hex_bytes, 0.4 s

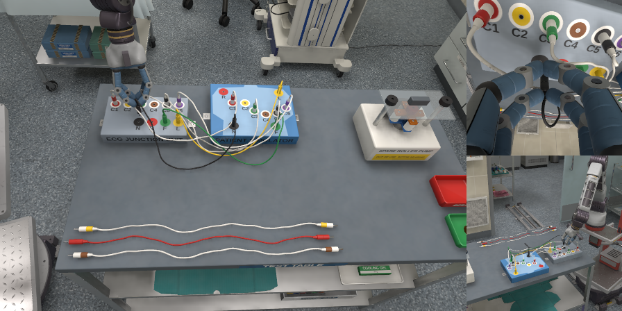R -207 661 600, 11 92 -37, 95 0 30, 0, tips 18 -6 146, 18 5 146, -18 9 147, -18 -8 147. Base. Camera 767, 6 84 55, 100 -8 0

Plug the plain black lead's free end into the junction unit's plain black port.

8017CC862800800800FFF800800800800800800800800800800800800800800800
